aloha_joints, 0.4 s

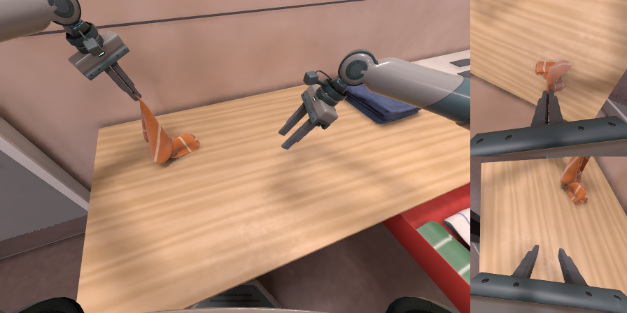R joints 84 51 -82 110 102 -71 -33, 571 -161 999, 0 46 -89, 100 0 0, 52. L joints 110 53 -103 94 102 -76 -92, 678 322 1088, 21 -18 -96, -71 64 -28, 4. Torso joints 713. Base. Head 0 50. Camera 133 0 1434, 64 0 -77, 0 -100 0
[1.915, 0.919, -1.790, 1.642, 1.775, -1.329, -1.598, 0.03, 1.472, 0.887, -1.428, 1.926, 1.778, -1.245, -0.569, 0.40, 0.713, 0.000, 0.000, 0.000, -0.001, 0.874]

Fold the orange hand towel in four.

[2.033, 0.881, -1.775, 1.720, 1.791, -1.357, -1.300, 0.05, 1.442, 0.937, -1.367, 1.895, 1.883, -1.204, -0.670, 0.43, 0.713, 0.000, 0.000, 0.000, -0.001, 0.874]
